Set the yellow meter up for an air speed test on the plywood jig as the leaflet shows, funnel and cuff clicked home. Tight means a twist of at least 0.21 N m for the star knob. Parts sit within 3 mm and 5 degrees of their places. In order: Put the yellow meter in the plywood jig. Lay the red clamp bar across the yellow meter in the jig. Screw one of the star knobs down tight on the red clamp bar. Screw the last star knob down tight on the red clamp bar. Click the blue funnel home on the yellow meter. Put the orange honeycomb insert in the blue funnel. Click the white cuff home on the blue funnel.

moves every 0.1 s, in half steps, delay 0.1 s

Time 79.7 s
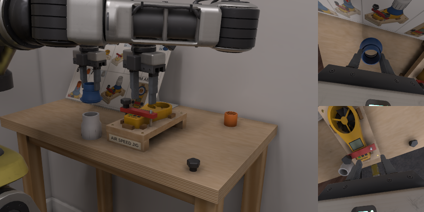C517 R489564456500600500578500437055e529511396 L439573524500600500583500445049e368509530

R552530440500404500500
R550530440500404500500
R550530440500404500500
R552530440500404498500
R552528440500404498500
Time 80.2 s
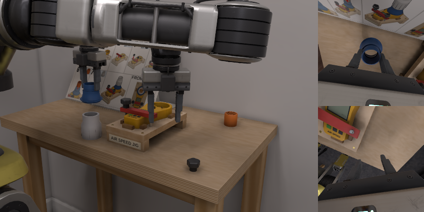C517 R503572440499600500598501520055e525511371 L439573524500600500583500445049e368509530

R550530442500404500500
R550532444500408500500
R544532449500420500500
R531530463500442500500
R519524479500464500500
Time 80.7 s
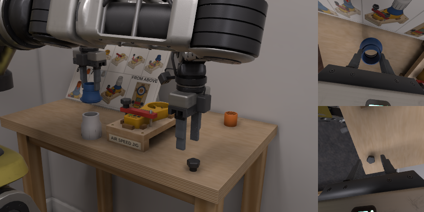C517 R516581424499600500551500586055e517508354 L439573524500600500583500445049e368509530

R506518490500482500500
R502512498
hold
hold
hold
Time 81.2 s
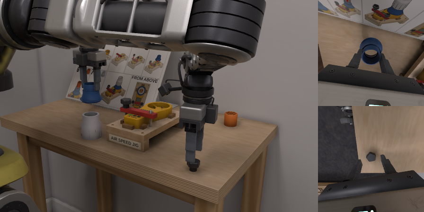C517 R518585421499600500536500593055e517508353 L439573524500600500583500445049e368509530

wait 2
R500514500
R500530500
R500536500500500498500
R500532500
R500520500
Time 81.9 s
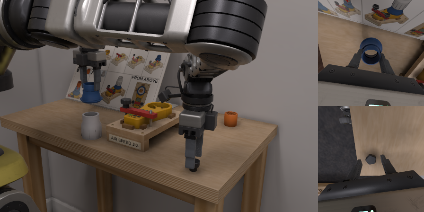C517 R518590422500600500536500593055e517509354 L439573524500600500583500445049e368509530

R498508500500500500460
R498502500500500500460
R500500500500500500460
R500500500500500500490
R500496500500500500490
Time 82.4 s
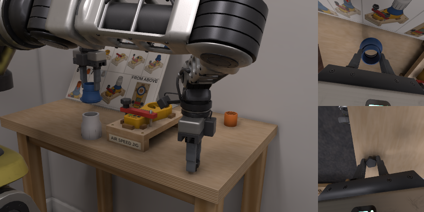C517 R518593422500600500536500593030e518509355 L439573524500600500583500445049e368509530

R498486502500498500490
R496470506500490500500
R487454520500470500500
R477444537498446500500
R466446551498426500500
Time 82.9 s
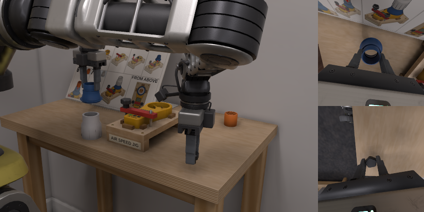C517 R517587423500600500527499596030e518509355 L439573524500600500583500445049e368509530

R462452559500414500500
R460456563500410500500e530504563 Le500500502
R458458563500410500500e532496571
R460460563500410500500e525498577
R460460561500410502500e521498577
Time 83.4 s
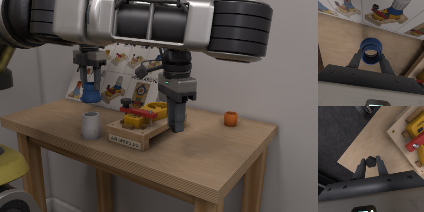C517 R507574439501600500452500588030e525510369 L439572524500600500583500445049e368509530

R458460561500410502500
R460462561500410500500
R460472559500412500500
R464484553500420500500
R475504537500444500500
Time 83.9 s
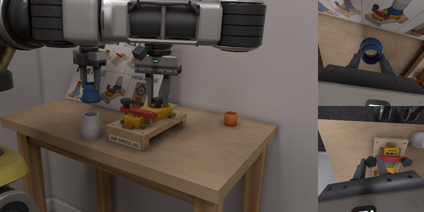C517 R496564455500600500403500524030e529509391 L439573524500600500583500445049e368509530

R487518522500470500500
R496522508
R500516502502498500500
hold
R500502498500500500500
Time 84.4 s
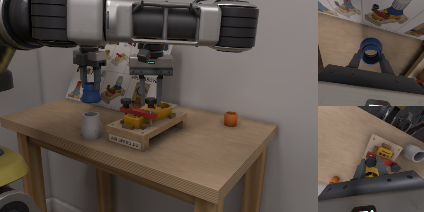C517 R492567460500600500400500496030e529511398 L439573524500600500583500445049e368509530

hold
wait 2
R500502500
R500506500
R500508500
R500510500
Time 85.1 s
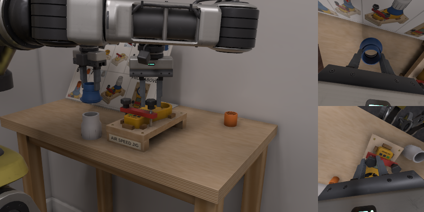C517 R492568460500600500400500496030e529511398 L439573524500600500583500445049e368509530

R500510500
R500510500
hold
R500506500500508500500
R500506500500546500500
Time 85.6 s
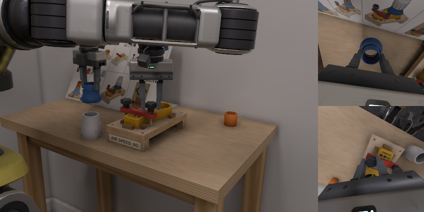C517 R492569460500600500400500496030e529512398 L439572524500600500583500445049e368509530

R500506500500588500500e500502500
R500506500500612500500
R500506500500616500500
R500506500500616500500
R500506500500616500500e502500496
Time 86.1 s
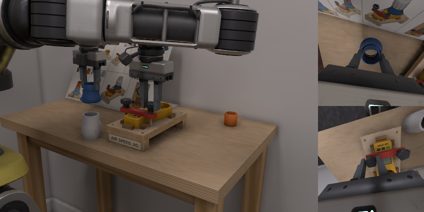C517 R492570460500600500424500565030e529513398 L439573524500600500583500445049e368509530

R500506500500616500500
R500506500500616500500
R500506498500616500500
R500506498500616500500
R500506498500616500500e500500498
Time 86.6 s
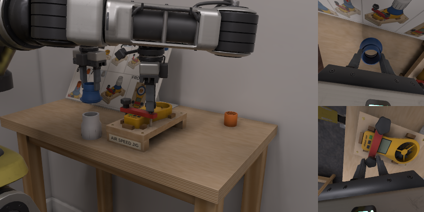C517 R492570460500600500508500600030e529513398 L439573524500600500583500445049e368510530

R500506498500616500500
R500506498500618500500
R500506498500618500500
R500506498500616500500
R500506498500616500500e500504498
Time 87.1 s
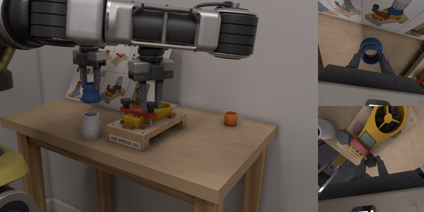C517 R492570460500600500595500532030e529514398 L439573524500600500583500445049e368509530

R500506498500616500500
R500506498500616500500
R500506498500616500500
R500506498500616500500e500502498
R500506498500616500500
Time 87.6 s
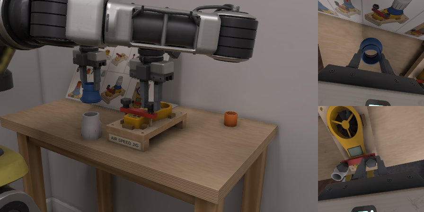C517 R493570460500600500582500442030e529515398 L439573524500600500583500445049e368509530

R498506498500616500500
R498506498500616500500
R498506498500616500500e500504498
R498506498500616500500
R498506498500608500500
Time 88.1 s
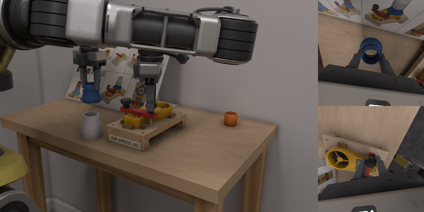C517 R493570460500600500480500402030e529516398 L439572524500600500583500445049e368509530

R498506500500570500500
hold
R500506500500506500500
hold
hold
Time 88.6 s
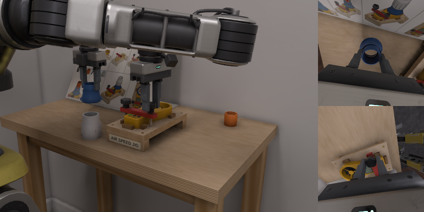C517 R493570460500600500434500425030e529517398 L439573524500600500583500445049e368509530

R500500500
hold
hold
hold
R500500500500500500510
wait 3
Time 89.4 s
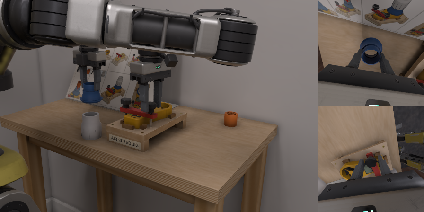C517 R493570460500600500434500425040e529517398 L439573524500600500583500445049e368509530

R500500500500482500500
R500500500500438500500
R500502500500400500500
R500502500500384500500
R500500500500382500500
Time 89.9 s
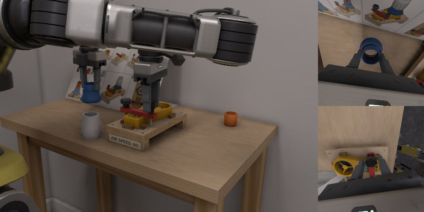C517 R493570460500600500468500405040e529517398 L439573524500600500583500445049e368509530

R498500500500382500500e502494498
R500500500500382500500
R500500500500380500500
R500500500500382500500
R500500500500382500500e502492498
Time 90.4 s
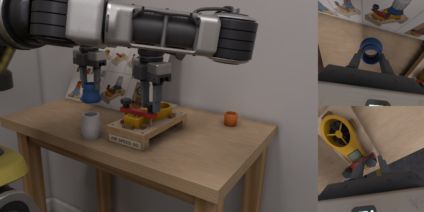C517 R492570460500600500569500428040e529516398 L439573524500600500583500445049e368509530

R500500500500382500500
R500500500500382500500
R500500500500382500500
R500500500500380500500
R500500500500380500500e502490498
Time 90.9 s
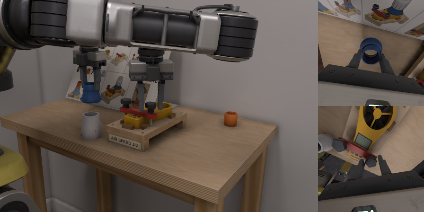C517 R492570460500600500596500528040e529515398 L439573524500600500583500445049e368509530

R500500500500382500500
R500500500500382500500
R500500500500382502500
R500500500500382502500
R500500500500382500500
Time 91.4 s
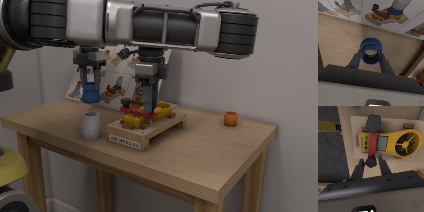C517 R492570460500600500530500595040e529514398 L439573524500600500583500445049e368509530

R500500500500382500500
R500500500500382500500e500492502
R500500500500382500500
R500500500500380500500
R500500500500380500500
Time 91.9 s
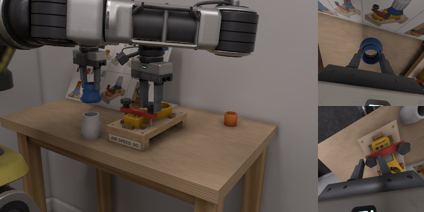C517 R492570460500600500423500563040e529513398 L439572524500600500583500445049e368509530

R500500500500382500500
R500500500500400500500
R500500500500444500500e502490498
R500500500500482500460
hold
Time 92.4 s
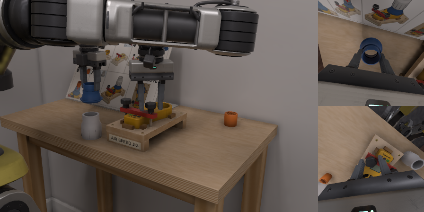C517 R492570460500600500402500479040e529512398 L439573524500600500583500445049e368509530

hold
hold
R500500500500518500500
R500500498500564500500
R500500498500602500500
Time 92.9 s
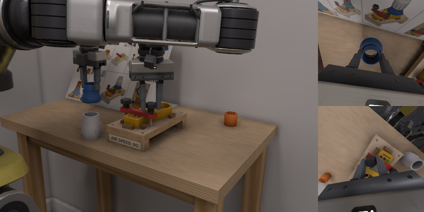C517 R492570460500600500402500483030e529512398 L439573524500600500583500445049e368509530

R500500500500616500500
R500500500500618500500
R500500500500618500500
R500500498500620500500
R500500498500620500500e500500498
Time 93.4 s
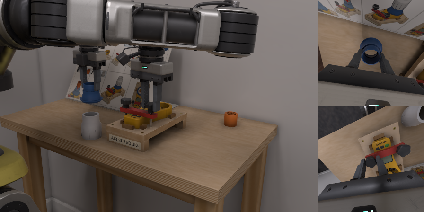C517 R492570460500600500433500574030e529514398 L439573524500600500583500445049e368509530

R500500498500618500500
R500500500500618500500
R500500500500620500500
R500500498500620500500e500498500
R500500498500618500500
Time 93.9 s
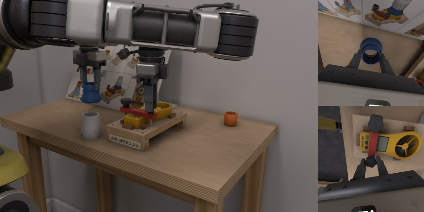C517 R492570460500600500535500594030e529515398 L439573524500600500583500445049e368509530

R500500498500618500500
R500500498500620500500
R500500500500620500500
R500500500500618500500e500502500
R500500498500618500500
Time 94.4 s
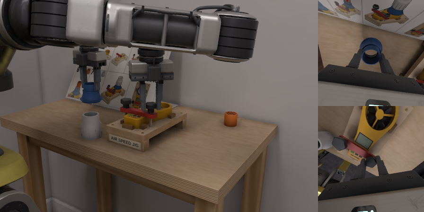C517 R492570460500600500597500522030e529515398 L439573524500600500583500445049e368509530

R500500498500620500500
R500500498500620500500e500498500
R500500498500618500500
R500500500500618500500
R500500500500620500500
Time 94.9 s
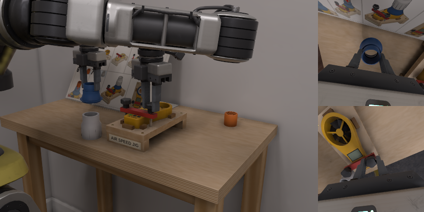C517 R492570460500600500557500418030e529516398 L439573524500600500583500445049e368509530

R500500498500620500500
R500500498500618500500
R500500498500618500500e500500498
R500500500500600500500
R500500500500556500500
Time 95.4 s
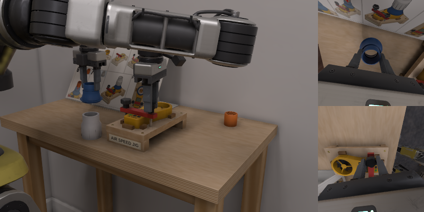C517 R492570460500600500453500412030e529517398 L439573524500600500583500445049e368509530

R500500500500518500500
hold
hold
R500500498500500500510
hold
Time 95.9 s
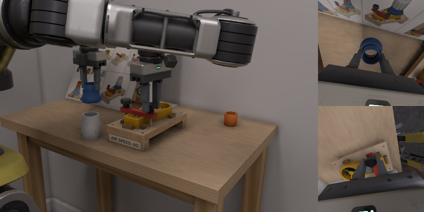C517 R492570460500600500433500426030e529517398 L439573524500600500583500445049e368509530

R500500500
hold
R500500500500482500500
R500500500500438500500
R500500500500400500500
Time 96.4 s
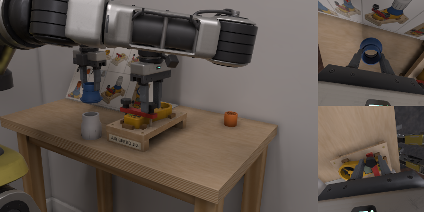C517 R492570460500600500441500419040e529517398 L439573524500600500583500445049e368509530

R500500500500384500500
R500500500500382500500e502494498
R500500500500382500500
R500500500500382500500
R500500500500380500500
